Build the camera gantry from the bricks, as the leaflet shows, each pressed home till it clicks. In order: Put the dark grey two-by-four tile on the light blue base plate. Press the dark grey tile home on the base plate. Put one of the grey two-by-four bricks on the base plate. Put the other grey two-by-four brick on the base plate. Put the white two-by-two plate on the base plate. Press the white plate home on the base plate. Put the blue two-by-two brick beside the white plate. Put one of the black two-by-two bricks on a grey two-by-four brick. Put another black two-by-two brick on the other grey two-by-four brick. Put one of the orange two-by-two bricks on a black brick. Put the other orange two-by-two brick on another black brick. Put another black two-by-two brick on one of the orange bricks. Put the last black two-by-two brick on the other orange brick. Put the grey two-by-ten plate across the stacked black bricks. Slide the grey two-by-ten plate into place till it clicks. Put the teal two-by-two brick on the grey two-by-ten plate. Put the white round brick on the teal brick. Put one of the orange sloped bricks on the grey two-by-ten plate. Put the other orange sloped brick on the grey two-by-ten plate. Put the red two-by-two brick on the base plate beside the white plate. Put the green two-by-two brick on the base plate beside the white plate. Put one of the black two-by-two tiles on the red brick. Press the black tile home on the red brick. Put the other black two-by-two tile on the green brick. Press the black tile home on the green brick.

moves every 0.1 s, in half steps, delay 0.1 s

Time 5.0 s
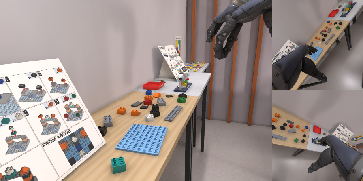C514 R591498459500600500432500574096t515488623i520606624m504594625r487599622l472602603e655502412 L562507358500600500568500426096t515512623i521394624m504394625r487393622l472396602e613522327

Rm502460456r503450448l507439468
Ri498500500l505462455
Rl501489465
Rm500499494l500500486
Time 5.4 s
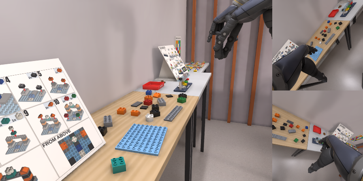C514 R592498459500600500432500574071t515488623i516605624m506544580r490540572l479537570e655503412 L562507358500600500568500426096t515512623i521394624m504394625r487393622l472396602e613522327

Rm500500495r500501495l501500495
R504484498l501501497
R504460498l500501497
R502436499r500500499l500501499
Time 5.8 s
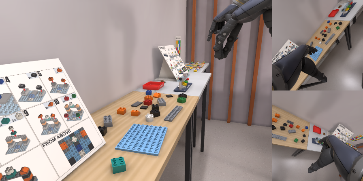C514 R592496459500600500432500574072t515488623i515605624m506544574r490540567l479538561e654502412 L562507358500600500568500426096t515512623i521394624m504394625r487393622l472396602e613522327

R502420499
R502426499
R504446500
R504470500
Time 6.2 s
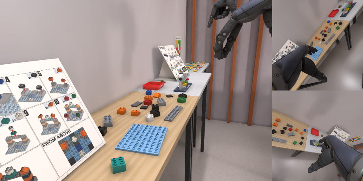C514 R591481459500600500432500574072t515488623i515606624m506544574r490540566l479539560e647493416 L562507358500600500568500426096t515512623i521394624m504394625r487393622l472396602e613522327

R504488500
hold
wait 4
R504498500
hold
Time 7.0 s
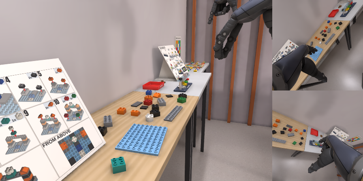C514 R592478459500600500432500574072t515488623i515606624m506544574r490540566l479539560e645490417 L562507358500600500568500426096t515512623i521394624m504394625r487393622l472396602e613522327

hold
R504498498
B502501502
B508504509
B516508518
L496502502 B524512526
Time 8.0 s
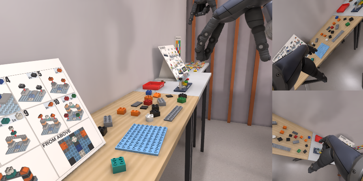C514 R560478453500600500423500564072t515488623i515606624m506544574r490540566l479539560e614490418 L544507349500600500577500436096t515512623i521394624m504394625r487393622l472396602e596522325

B550528556
B552529559
B554530561
B554530560
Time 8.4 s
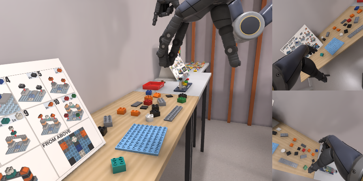C514 R524478440500600500415500552072t515488623i515606624m506544574r490540566l479539560e587490414 L524507335500600500586500448096t515512623i521394624m504394625r487393622l472396602e581522320

B552529559
B550528557
B547526553
R506498499 B542523547
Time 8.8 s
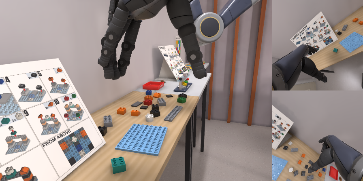C514 R483478418500600500406500535072t515488623i515606624m506544574r490540566l479539560e550490403 L502507314500600500594500465096t515512623i521394624m504394625r487393622l472396602e562522310

B537520541
B531516534
B524512527
B517508519
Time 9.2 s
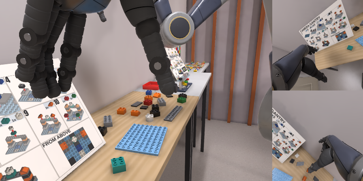C514 R455478395500600500402500522072t515488623i515606624m506544574r490540566l479539560e522490390 L489507295500600500598500478096t515512623i521394624m504394625r487393622l472396602e548522299

B509504510
hold
hold
L505498502
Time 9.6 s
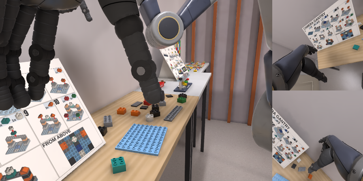C514 R450478391500600500402500519072t515488623i515606624m506544574r490540566l479539560e519490388 L487507292500600500598500481096t515512623i521394624m504394625r487393622l472396602e547522298

hold
hold
hold
hold
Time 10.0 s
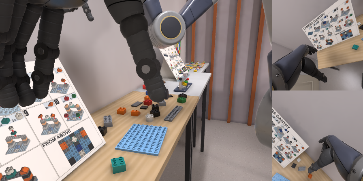C514 R451478391500600500402500519072t515488623i515606624m506544574r490540566l479539560e519490389 L487507292500600500598500481096t515512623i521394624m504394625r487393622l472396602e547522298

hold
hold
hold
R511514515500502500500t500508502i500492502
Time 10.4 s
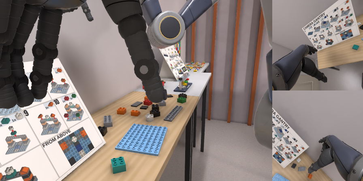C514 R451478391500600500402500519072t515488623i515606624m506544574r490540566l479539560e519490389 L487507292500600500598500481096t515512623i521394624m504394625r487393622l472396602e547522298

R520532530500504500500t500512501i500489501
R530548548500506500500t500512501i500488501
R537560558500508500500t500510498i500489494
R541566562500508500500t500509493i500488487
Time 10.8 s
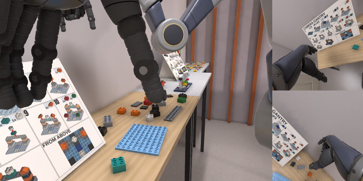C514 R454485397500600500402500522055t515499625i516594625m506544574r490540566l479539560e523497391 L487507292500600500598500481096t515512623i521394624m504394625r487393622l472396602e547522298

R542568564500508500500t500512486i500488483
R542568564500508500500t501511484i500495491
R541570562500508500500t500504491i501496495
R541570562500508500500t499500498i500500499
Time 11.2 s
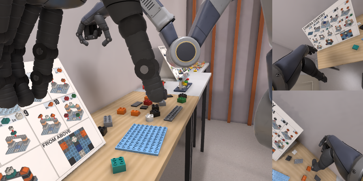C514 R463500411500600500404500528032t516514612i516579609m506544574r490540566l479539560e535509397 L487507292500600500598500481096t515512623i521394624m504394625r487393622l472396602e547522298

R542568564500510500500t499503500i500496498m500500499r500500499l500500499
R542568564500510500500t500503498i500499499m501500500r500499500
R541570562500508500500t500505498i500496499m500500499r500500499
R541570562500508500500t501500498i500501500m500500501r500500501
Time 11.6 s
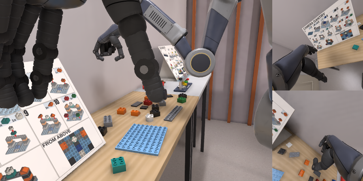C514 R472515425500600500406500535028t515517608i516576608m506544574r490540566l479539559e550517402 L487507292500600500598500481096t515512623i521394624m504394625r487393622l472396602e547522298

R541568562500508500500l500500501
R541568562500508500500
R542570564500510500500
R542570564501510502500r500500499
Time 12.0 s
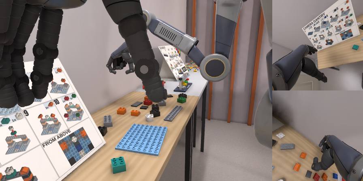C514 R481531439500600500408500540028t516517607i516577608m506544574r490540567l479539560e564522404 L487507292500600500598500481096t515512623i521394624m504394625r487393622l472396602e547522298

R541568562501508502500
R541568561500508500500
R538570560502508499500
R535570552502508499500
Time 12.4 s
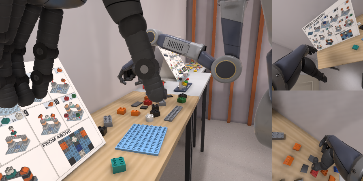C514 R489547453500600499411500546028t516517607i516577608m506544575r490540566l479539560e574523405 L487507292500600500598500481096t515512623i521394624m504394625r487393622l472396602e547522298

R531566543501506502500
R519550527501504502500
R509534511
R503518503
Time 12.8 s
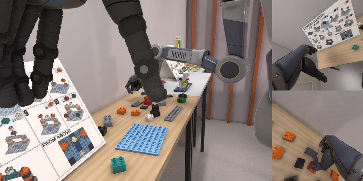C514 R495562463500600500414500551028t516517607i516577608m506544575r490540566l479539560e579523404 L487507292500600500598500481096t515512623i521394624m504394625r487393622l472396602e546522298

R503508501
hold
hold
hold
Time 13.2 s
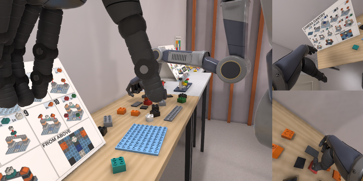C514 R496564463500600500414500551028t516517607i516577608m506544575r490540566l479539560e579523404 L487507292500600500598500481096t515512623i521394624m504394625r487393622l472396602e547522298

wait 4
R499500498
hold
hold
R502498499
hold
R502500499
R499512498
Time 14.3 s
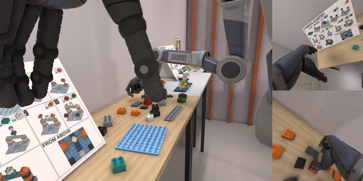C514 R495564463500600500414500551028t516517607i516577608m506544575r490540566l479539560e579523404 L487507292500600500598500481096t515512623i521394624m504394625r487393622l472396602e547522298

R494524496
R494534496500498500500
R497536499
R502530499500500500500
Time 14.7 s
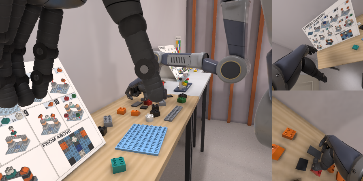C514 R494569462500600500413500550028t516517607i516577608m506544575r490540566l479539560e579523404 L487507292500600500598500481096t515512623i521394624m504394625r487393622l472396602e547522298

R502520499
R502510499
hold
hold
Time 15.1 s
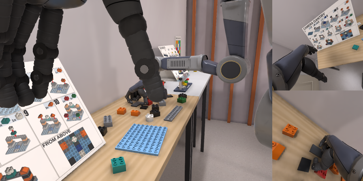C514 R494573462500600500413500550028t516517607i516577607m506544575r490540566l479539560e579523404 L487507292500600500598500481096t515512623i521394624m504394625r487393622l472396602e547522298

hold
Rt500505500i500495501
hold
hold
Rt501502500i501495500
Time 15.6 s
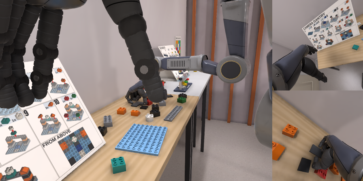C514 R494573463500600500413499550022t516521607i516573608m506544575r490540566l479539560e579523404 L487507292500600500598500481096t515512623i521394624m504394625r487393622l472396602e547522298

Rt501502500i501495500
Ri501495500
Rt500503500i500495501
Rt500503500i500496501
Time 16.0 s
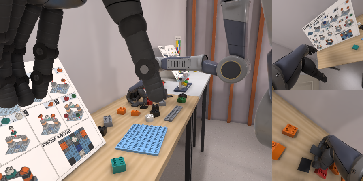C514 R494573462500600500413500550018t517523606i518568607m506544575r490540566l479539560e579523404 L487507292500600500598500481096t515512623i521394624m504394625r487393622l472396602e547522298

Rt500500499i500499500
Rt500502499i500497499m500500498r500500499l500500498
Rt501505498i501495497m500500497r500500497l501500497
Rt501506499i501494498m500500497
R504488498t500507498i501492498m500500497r500500497l501501497
R502464499m500500497r500500497
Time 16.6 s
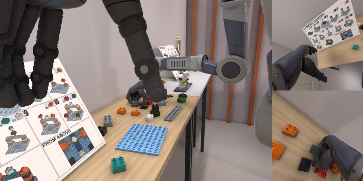C514 R494573462500600500413500550015t517525606i517567607m506544571r490540563l479539557e579523404 L487507292500600500598500481096t515512623i521394624m504394625r487393622l472396602e547522298

R501446488500492500500m500500497r500500497l500500498
R500442471500480500500m500500497r500500497l500500498
R500456456500472500500
R500476447500468500500m500500497r500501497l500501498
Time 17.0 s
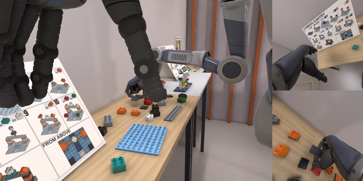C514 R494562458500600500409500541015t517525607i517567608m506544568r491540560l479540554e580523404 L487507292500600500598500481096t515512623i521394624m504394625r487393622l472396602e546522298

R499492445500464500500
R498498446498464501500m500500497l500501498
R499500445497464499500m500501498r499501499
R499500445500464500500
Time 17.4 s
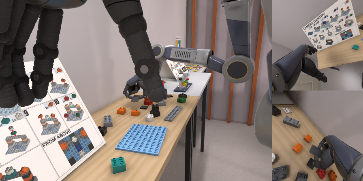C514 R493561446500600500401500516015t517525607i517567608m506544564r491541557l479541552e583523404 L487507292500600500598500481096t515512623i521394624m504394625r487393622l472396602e546522298

R499500445500464500500
R499502445498464501500m500501499r500501499l500501499
R499502445498466501500
R499500445500466500500
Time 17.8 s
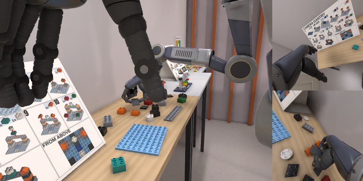C514 R493561434500600500401500488016t517525607i517567608m506545563r490542556l478542551e585523404 L487507292500600500598500481096t515512623i521394624m504394625r487393622l472396602e546522298

R499500445500464500500
R499500445500464500500
R499500445499464498500
R499500445497464499500
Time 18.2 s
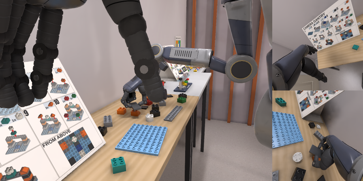C514 R492561420500600500409501458016t517525607i517567608m506545563r490542556l478542551e584523405 L487507292500600500598500481096t515512623i521394624m504394625r487393622l472396602e546522298

R498500446498466501500
R498500448500466500500
R499500445500464500500
R499500445498464501500
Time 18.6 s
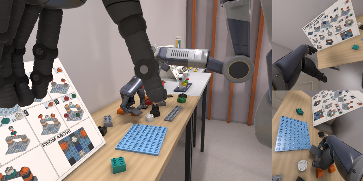C514 R492561410500600500422500438016t517525607i517567608m506545563r490542556l478542551e582523405 L487507292500600500598500481096t515512623i521394624m504394625r487393622l472396602e546522298

R499500445500464500500
R499500445500464500500
R499500445498466501500
R499502445498466501500
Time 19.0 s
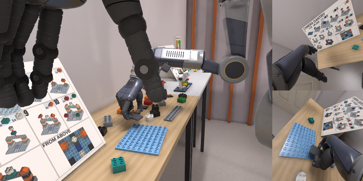C514 R491562397500600500442500419016t517525607i517567608m506545563r490542556l478542551e578523405 L487507292500600500598500481096t515512623i521394624m504394625r487393622l472396602e547522298

R501506449500466500500
R500514452500468500500
R501520462500476500500
R500524480500486500500
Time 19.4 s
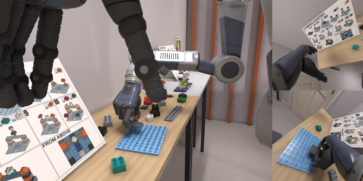C514 R491564386500600500464500407016t517525607i517567608m506545563r490542556l478542551e573523405 L487507292500600500598500481096t515512623i521394624m504394625r487393622l472396602e547522298

R500522491
R503512497
R502504499
hold
